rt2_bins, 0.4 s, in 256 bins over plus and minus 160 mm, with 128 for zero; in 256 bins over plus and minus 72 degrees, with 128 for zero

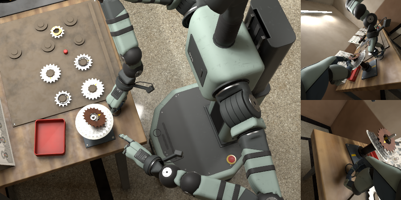R 403 -14 857, -1 0 -100, 88 48 -1, 0, tips 15 32 91, 16 43 92, 6 37 57, -8 35 50. L 419 183 980, 26 -39 -88, -49 73 -47, 0, tips 27 -65 79, 24 -92 102, 4 -34 54, -8 -32 49. Base. Camera 509 588 2453, -13 -35 -93, -95 32 1

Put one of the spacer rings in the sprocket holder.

0 125 109 143 128 128 128 255 128 128 128 128 128 128 128 128 128 128 128 128 128 128 128 128 128 128 255 128 128 128 128 128 128 128 128 128 128 128 128 128 128 128
